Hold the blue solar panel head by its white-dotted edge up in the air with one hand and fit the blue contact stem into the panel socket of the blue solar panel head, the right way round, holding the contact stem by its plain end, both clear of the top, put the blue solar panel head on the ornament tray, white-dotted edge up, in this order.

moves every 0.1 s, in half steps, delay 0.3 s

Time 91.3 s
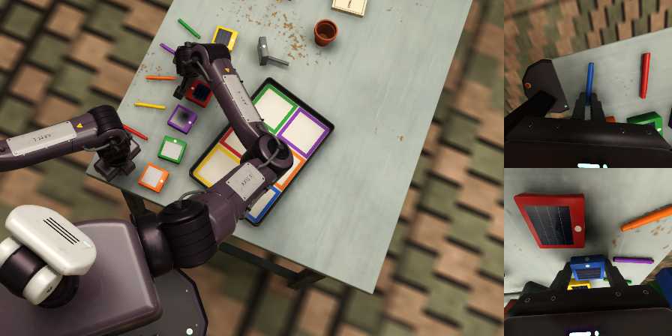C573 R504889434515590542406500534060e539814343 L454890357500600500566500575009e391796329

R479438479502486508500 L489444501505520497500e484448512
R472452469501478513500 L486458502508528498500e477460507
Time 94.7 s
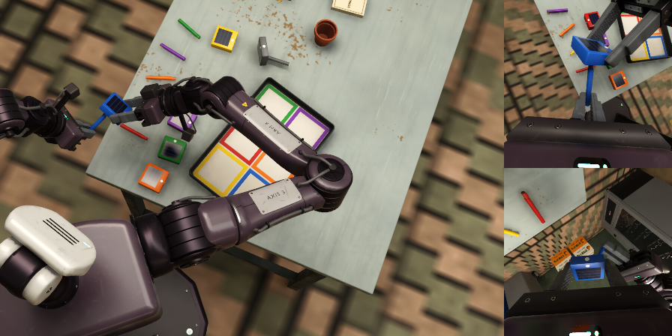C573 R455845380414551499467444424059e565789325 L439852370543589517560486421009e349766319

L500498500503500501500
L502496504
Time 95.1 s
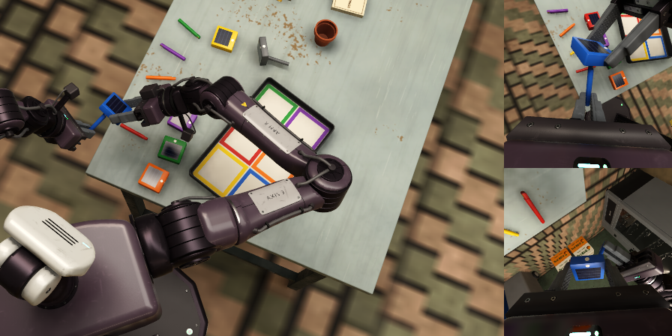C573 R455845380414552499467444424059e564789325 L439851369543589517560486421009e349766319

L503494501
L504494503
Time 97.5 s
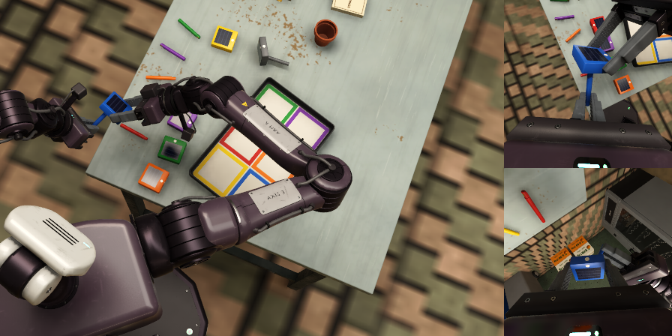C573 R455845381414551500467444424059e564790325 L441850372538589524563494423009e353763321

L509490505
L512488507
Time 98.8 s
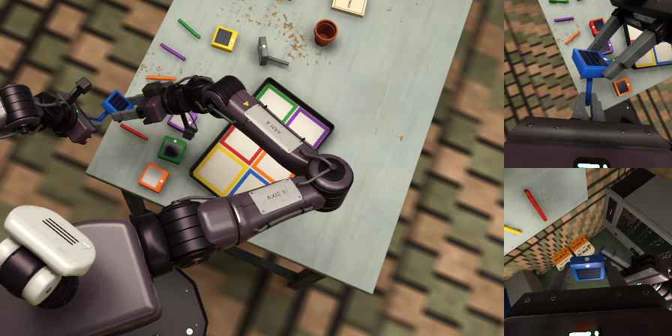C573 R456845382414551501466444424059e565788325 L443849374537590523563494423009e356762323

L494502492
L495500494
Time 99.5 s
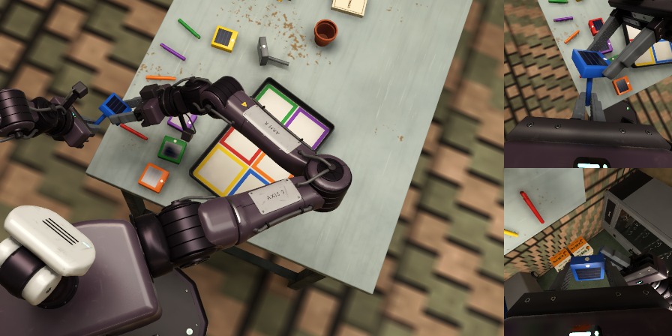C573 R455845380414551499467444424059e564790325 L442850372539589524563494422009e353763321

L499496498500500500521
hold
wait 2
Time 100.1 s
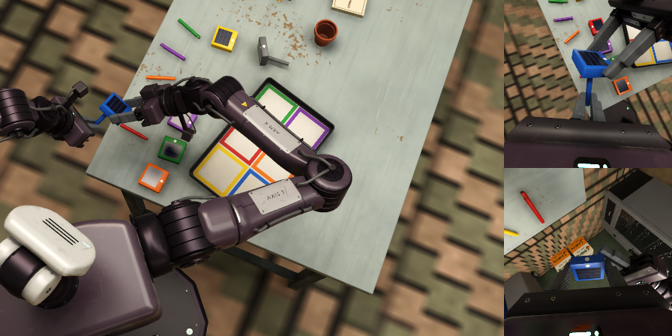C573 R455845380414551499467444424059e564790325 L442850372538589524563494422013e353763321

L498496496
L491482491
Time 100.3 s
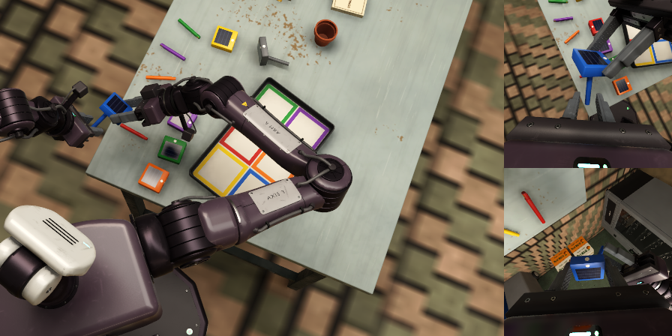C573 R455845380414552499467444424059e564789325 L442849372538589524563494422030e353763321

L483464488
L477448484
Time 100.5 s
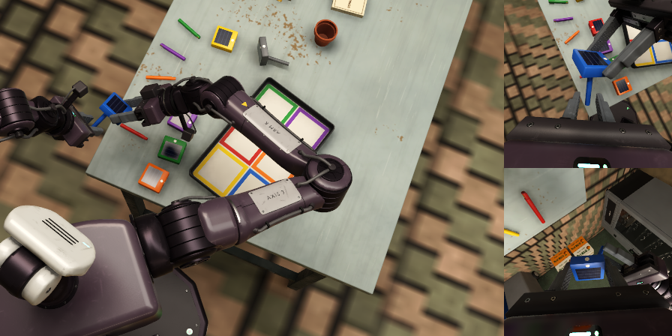C573 R455845380414552499467444424059e564789325 L442849372539589524563494422030e353763321

R500498496 L475444481
R509500491493504499500 L479452483
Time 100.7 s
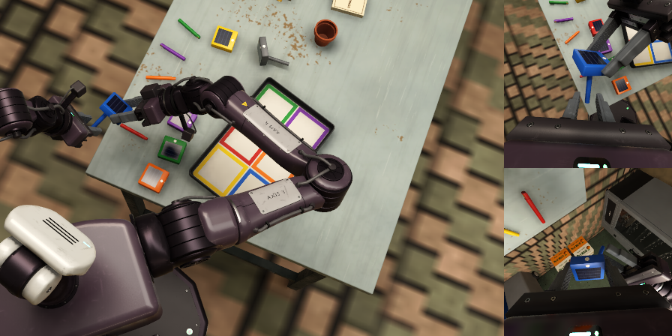C573 R455845380414551499467444424059e564789325 L441847372539589524563494422030e352762320

R523504487484508499500 L483466488
R538508482477512498500 L492482493
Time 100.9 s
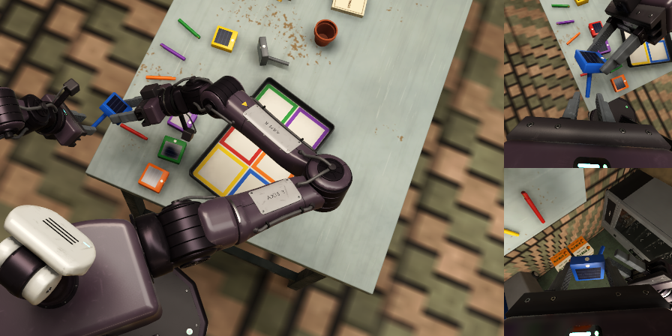C573 R455845380414551499467444424059e564789325 L438841370539589524563494422030e349760318

R545510479471514496500
R545510474467516496500e496384520
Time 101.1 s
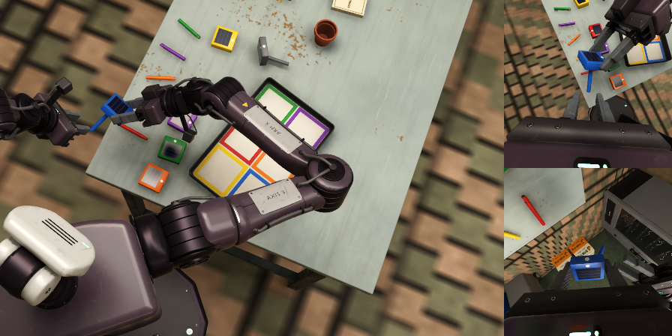C573 R457846379415552499465441427059e565788325 L436836369539589524563494422030e347757316

R546508472468516497500e489402514
R549506473468516497500e490434502 Le505494502
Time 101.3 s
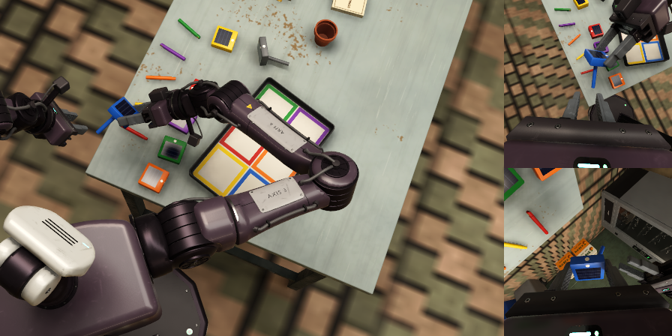C573 R461847378415553498461435435059e566782324 L436835368539589524563494422030e346756315

R548508475468516497500e493458499
R549510473467516496500e496470495
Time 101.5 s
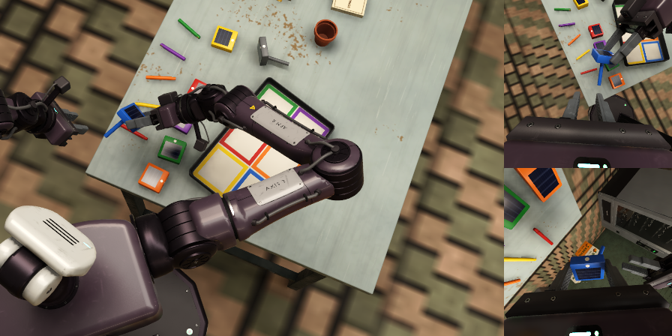C573 R466849375416554496456428446059e566768326 L436835369539589524563494422030e346756315

R547510473467516496500e496478495
R546510476467516496500
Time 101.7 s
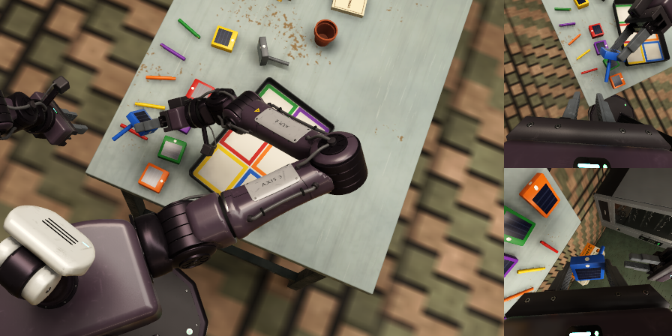C573 R472849373416554495453422459059e565760327 L435835369539589524563494422030e346755315

R548510475467516496500
R547510473468516497500
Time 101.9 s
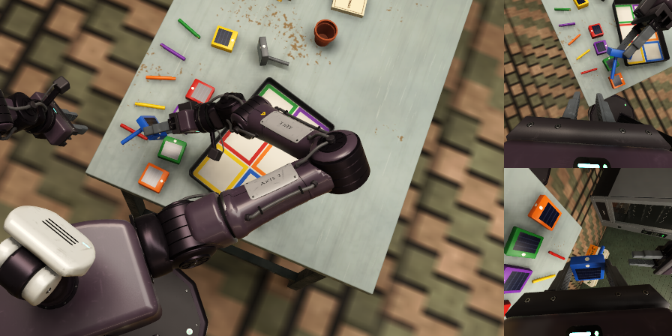C573 R477851370416554493449418472059e564756326 L436835368539589524563494422030e346755315

R547510473468516497500
R545510474467516496500
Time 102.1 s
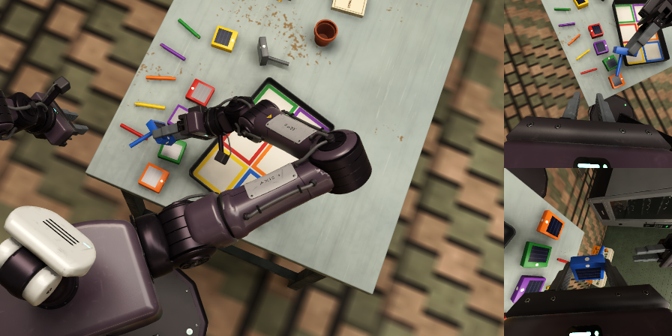C573 R482852367417554492447416486059e563753325 L436835368539589524563494422030e346755315

R546510476467514496500
R546510476467516496500
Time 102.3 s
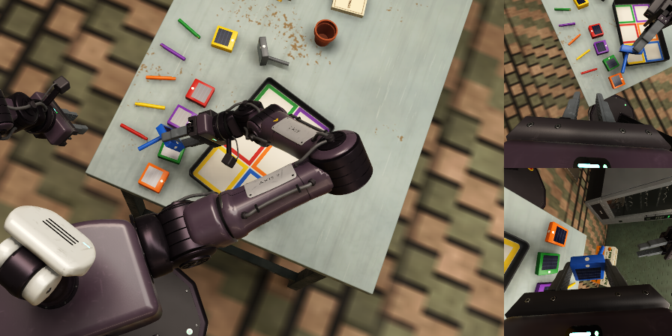C573 R488853365416554490446416500059e563751325 L436835369539589524563494422030e346755315

R546508476467516496500
R545508474467516496500
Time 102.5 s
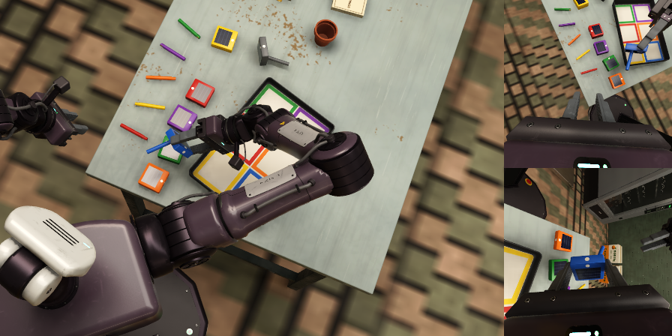C573 R493855362417554488445418514059e563750324 L436835368539589524563494422030e346755315

R547510473467516496500
R545510474468516497500
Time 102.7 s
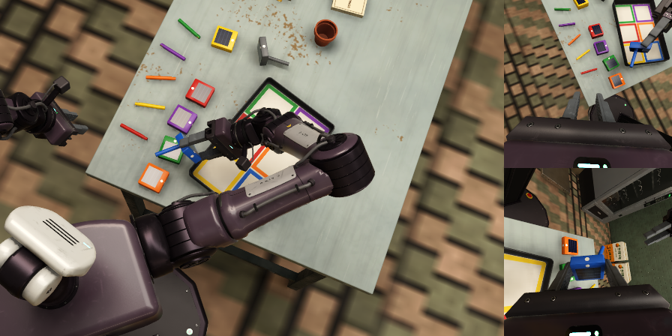C573 R498856360417554487445421528059e563749323 L436835369539589524563494422030e346755315

R546510476468516497500
R546508476467516496500
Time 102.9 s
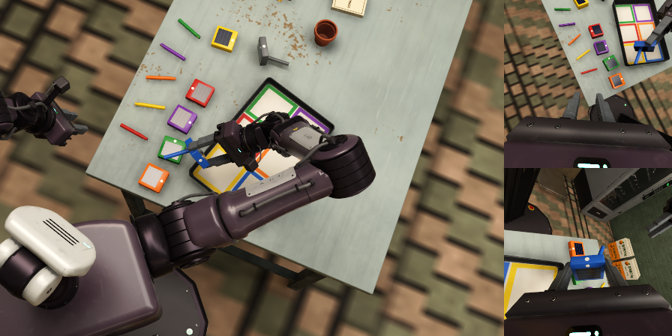C573 R503857357416553485446426541059e563749322 L436835369539589524563494422030e346755315

R546508476467514496500
R545510474467514496500e511518486
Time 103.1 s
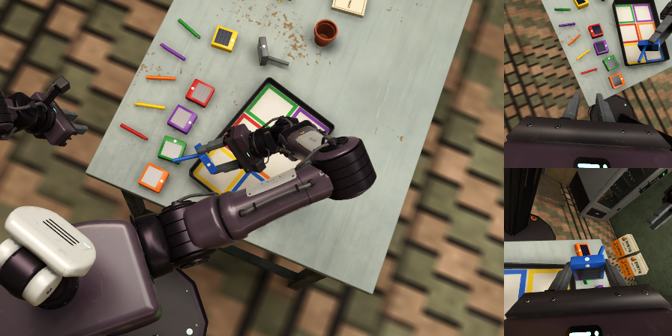C573 R508858355416552484448433553059e564749322 L436835368539589524563494422030e346755315

R545510474467516496500e515524480
R546508476468516497500e514524482
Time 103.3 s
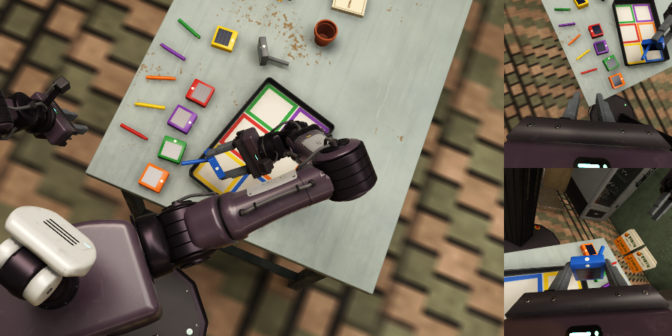C573 R514859352416551482451441564059e564750321 L436835369539589524563494422030e346755315

R546508476468516497500e510522489
R544508477467516496500e510524489
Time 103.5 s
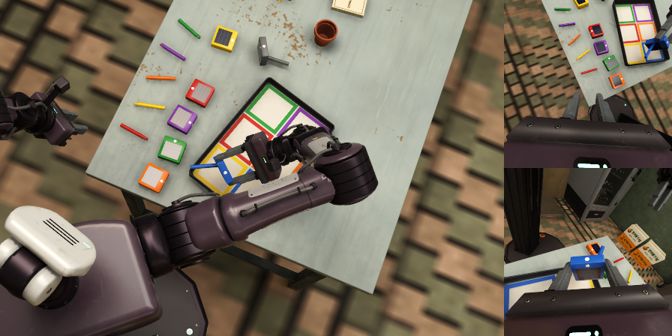C573 R519861350415550481454451574059e565752320 L436835369539589524563494422030e346755315

R544508475467516496500e507526492
R546508476469514495500e507524497
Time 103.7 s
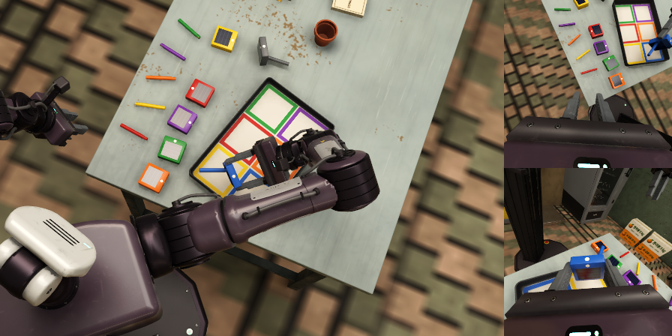C573 R524862347414548480459461582059e567754317 L436835368539589524563494422030e346755315

R546512476469514495500e504528505
R541522479470514497500e502534514
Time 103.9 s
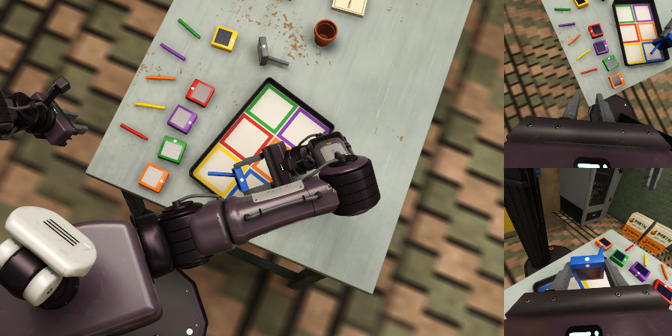C573 R529863345414547480464472589059e568756316 L436835369539589524563494422030e346755315

R534536479474512497500e498548519
R520540486484508499500
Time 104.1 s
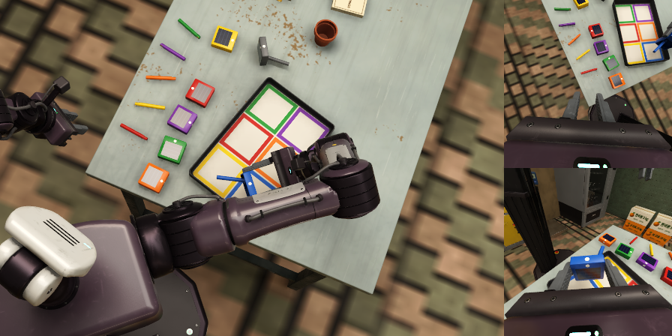C573 R535864343414546479469484594059e569759315 L436835368539589524563494422030e346755315

R506536495
R500522496499500498500
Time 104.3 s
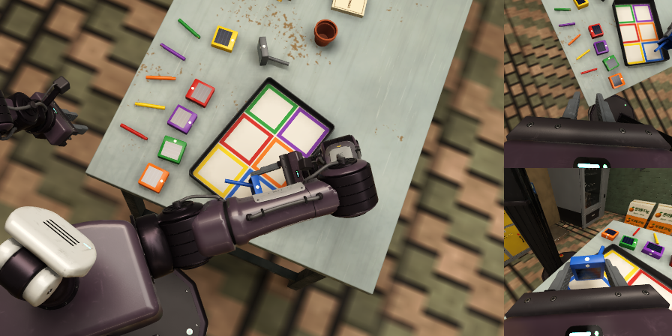C573 R539867340413544478474495596059e569762316 L436835368539589524563494422030e346755315

hold
L498498496
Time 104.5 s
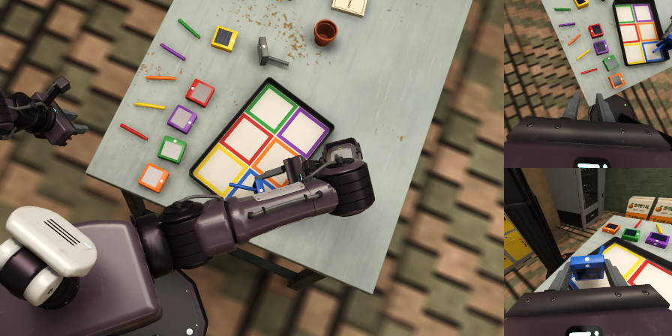C573 R541872340412543478476500597059e569767318 L436835369539589524563494422030e346755314

hold
R499502498
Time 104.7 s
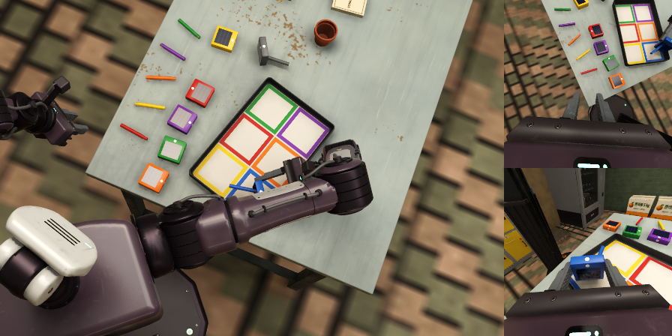C573 R541874340413543478476500597059e569770319 L436835369539589524563494422030e346755314

R497514499
R497528499
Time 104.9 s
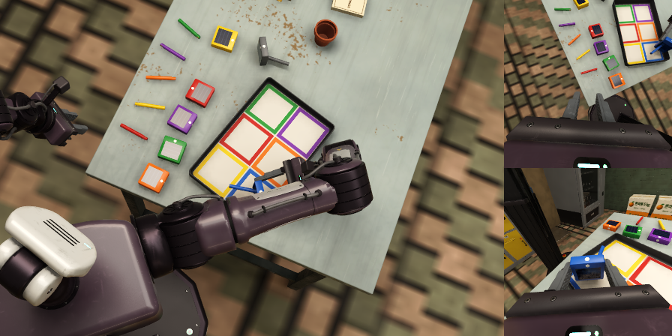C573 R541873339413544478476500597059e569769319 L435835368539589524563494422030e346755314

R499528498
R499520498500502500523
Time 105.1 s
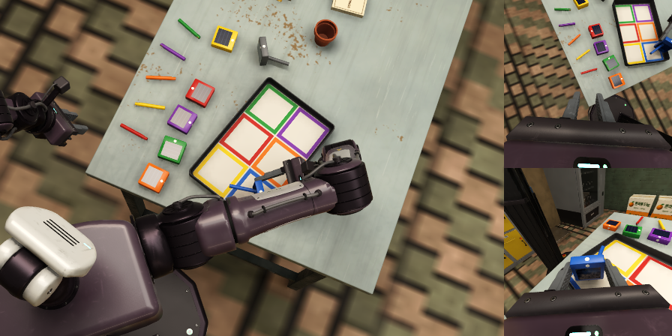C573 R541874340413544478476500597059e569770319 L436835368539589524563494422030e346755314

R499510498
hold
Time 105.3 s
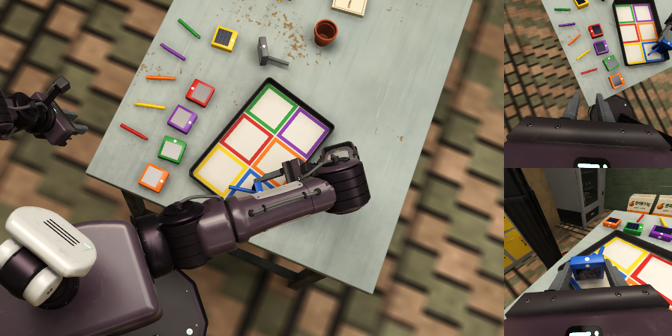C573 R541878340413543478476500597059e568772320 L436835369539589524563494422030e346755315

R499502498502500499500
hold
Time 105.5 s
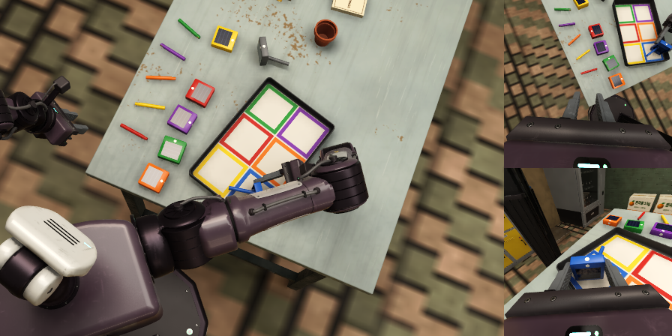C573 R541879340412543478476500597059e568775321 L436835369539589524563494422030e346755315

hold
hold
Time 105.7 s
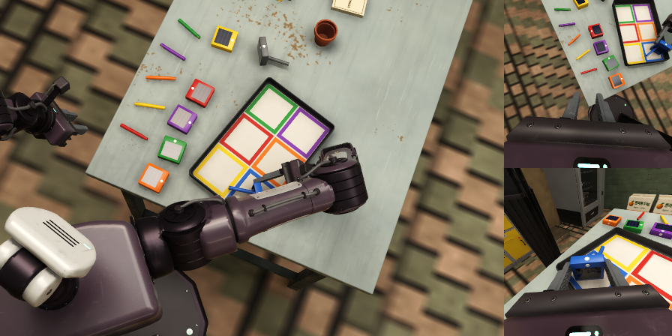C573 R541880340412543478476500597069e568775320 L436835368539589524563494422030e346755315

hold
R504480498
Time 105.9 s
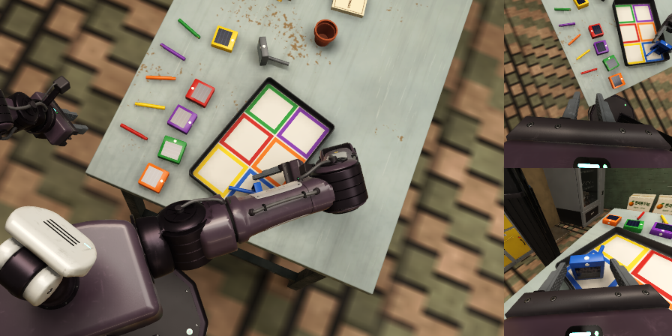C573 R541880340412543478476500597082e568775320 L436835369539589524563494422030e346755315

R509462500
R513446500
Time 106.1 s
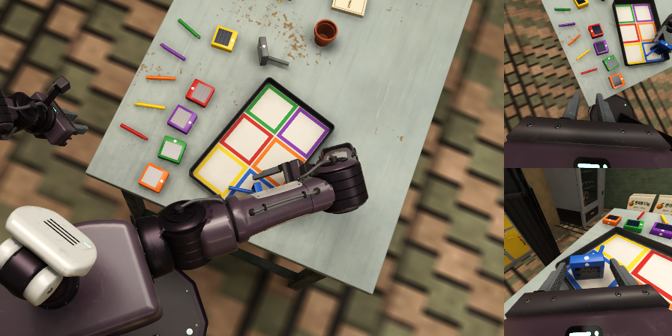C573 R541880340412543478476500597082e568775320 L436835369539589524563494422030e346755314

R513440500
R511446499
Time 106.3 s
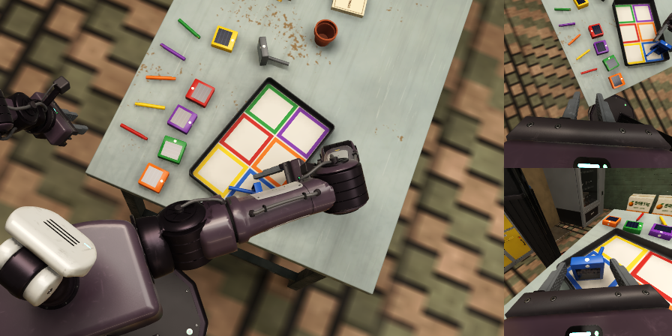C573 R542877340412543479476500597082e568775320 L436835368539589524563494422030e346755314

R504456498e495502513
R501462497
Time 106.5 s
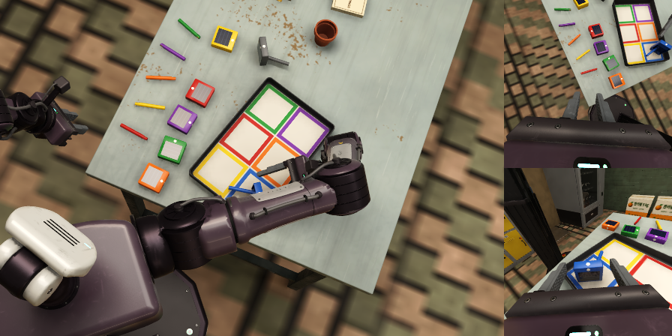C573 R544871340413544479476500597082e569773319 L436835369539589524563494422030e346755314

R501464497
R500466496e495464504 Le505502502
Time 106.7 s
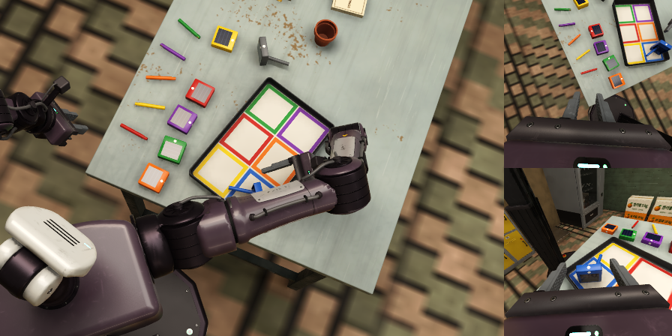C573 R546865341413544479476500597082e569771320 L436835369539589524563494422030e346755314

R498472496e496464502
hold
